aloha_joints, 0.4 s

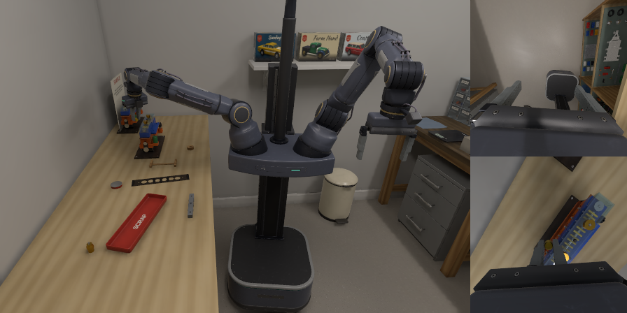R joints 62 47 -89 76 66 74 -11, -94 -719 186, -13 -16 -98, -76 65 0, 16. L joints -7 23 0 77 -20 83 10, 495 237 321, 0 0 -100, 0 -100 0, 110. Torso joints 572. Base. Camera 1243 -130 697, -88 -6 -47, -7 100 1
[-0.130, 0.395, -0.004, 1.350, -0.348, 1.450, 0.178, 1.00, 1.082, 0.819, -1.560, 1.331, 1.145, 1.299, -0.190, 0.15, 0.572, 0.000, 0.000, 0.000]

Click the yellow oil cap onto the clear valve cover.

[-0.130, 0.395, -0.004, 1.349, -0.348, 1.452, 0.178, 1.00, 1.132, 0.753, -1.572, 1.416, 1.123, 1.302, -0.327, 0.08, 0.572, 0.000, 0.000, 0.000]
